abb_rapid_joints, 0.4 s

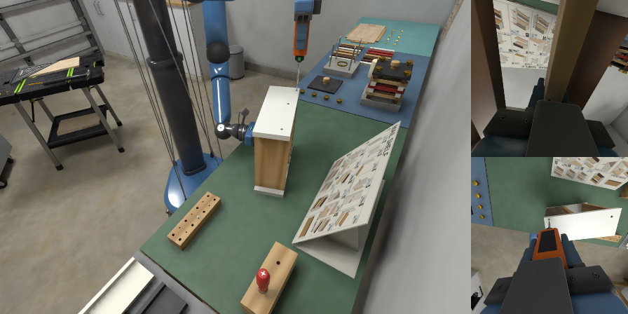R joints -48 73 35 0 -106 0, 535 288 1264, 2 3 -100, 74 -68 0, 46. L joints -28 16 39 -101 -76 -54, 571 197 949, 71 70 2, -70 72 0, 22. Torso joints 832. Base. Camera 1136 -266 1557, -64 31 -70, 49 87 -7
T_ROB_R: MoveAbsJ [-47.9,72.8,35.4,0.1,-106.2,0.4], vmax, fine, tool0;
T_ROB_R: g_MoveTo 46.1;
T_ROB_L: MoveAbsJ [-27.8,16.1,39.0,-101.2,-76.0,-53.5], vmax, fine, tool0;
T_ROB_L: g_MoveTo 22.2;
Set_torso [831.7];
Set_base [0.0,0.0,0.0];

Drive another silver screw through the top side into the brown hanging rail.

T_ROB_R: MoveAbsJ [-47.8,73.3,31.5,0.1,-103.4,0.2], vmax, fine, tool0;
T_ROB_R: g_MoveTo 36.7;
T_ROB_L: MoveAbsJ [-27.6,16.2,39.0,-101.0,-75.6,-53.7], vmax, fine, tool0;
T_ROB_L: g_MoveTo 0.0;
Set_base [-0.2,0.0,0.0];
